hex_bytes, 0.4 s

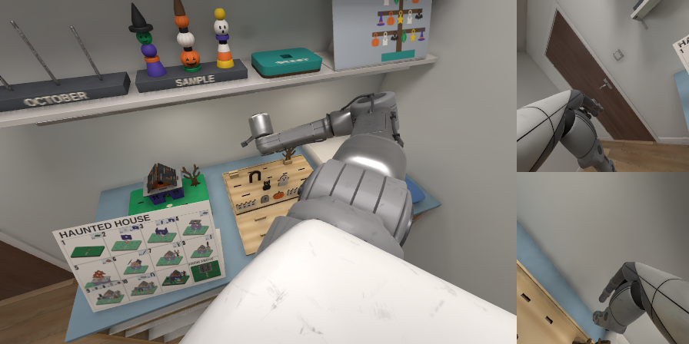R 27 578 726, 35 91 22, -36 -8 93, 8, tips 16 33 134, 17 68 135, 7 47 80, -11 43 71. L -584 528 -134, -39 89 25, 75 46 -47, 104, tips 9 10 133, 25 -112 135, 6 -113 135, -11 -113 131. Base. Head -58 47. Camera 1570, 0 73 68, 100 0 0

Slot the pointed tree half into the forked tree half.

42679E99E8036057C5EBD800800800800800800800800800800800800800800800800800800000800800800800800800800800800800800800800800800800800
